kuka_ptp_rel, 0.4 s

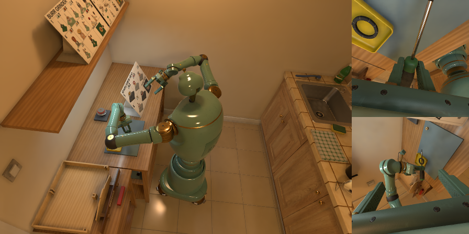R joints 116 38 -88 123 -100 48 96, 432 31 1139, 23 77 -59, -18 -57 -80, 110. L joints 84 57 -83 104 -128 128 -17, 399 300 897, -41 0 -91, -31 -94 14, 26. Torso joints 284. Camera -415 776 2195, 40 -50 -77, -72 -69 7

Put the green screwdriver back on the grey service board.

R: PTP_REL {A1 -0.04, A2 0.00, A3 -0.01, A4 -0.06, A5 0.06, A6 -0.01, A7 -0.10}
L: PTP_REL {A1 -4.32, A2 4.93, A3 -7.37, A4 14.11, A5 -12.78, A6 -12.73, A7 -9.26}
L: GRIP(0.5)
